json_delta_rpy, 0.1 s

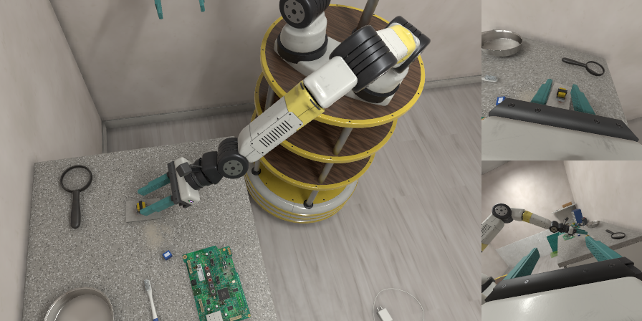R 358 -417 241, 72 70 -7, 68 -72 -13, 110. L 827 -181 68, 63 -58 -52, -68 -73 -1, 46. Camera 1054 195 953, -45 -24 -86, -55 83 6

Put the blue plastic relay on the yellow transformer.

{"left": {"position": {"x": 4.2, "y": 18.2, "z": 8.5}, "rotation": {"roll": 0.0, "pitch": -0.1, "yaw": 3.2}, "grip": 0.35}}
